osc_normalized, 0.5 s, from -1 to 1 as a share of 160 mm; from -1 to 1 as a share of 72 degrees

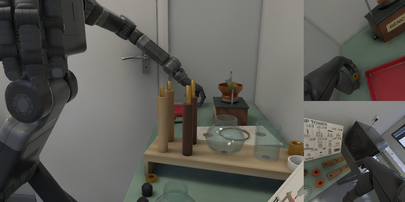R 287 -500 349, 0 0 -100, 50 -87 0, 96, tips 15 -12 123, 21 106 124, 4 106 125, -13 107 122, -28 104 102. L 453 495 18, 4 4 -100, -98 -18 -5, 27, tips 14 -26 124, 24 -68 125, 6 -68 125, -10 -42 57, -22 -41 52. Base. Camera 440 -759 377, -15 95 -26, 99 15 -3

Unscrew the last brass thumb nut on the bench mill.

[0.000, 0.000, 0.000, 0.000, 0.000, 0.000, -1.00, 0.000, 0.000, 0.000, 0.000, 0.000, 0.000, 0.000, 0.000, 0.000, 0.000, 0.000, 0.000, 0.000, 0.000, 0.000, -0.004, 0.001, 0.053, 0.000, 0.000, 0.000, 0.29, 0.003, 0.005, 0.002, 0.000, 0.000, 0.000, 0.005, -0.003, 0.001, 0.001, 0.010, 0.039, 0.002, 0.011, 0.035, 0.000, 0.000, 0.000]
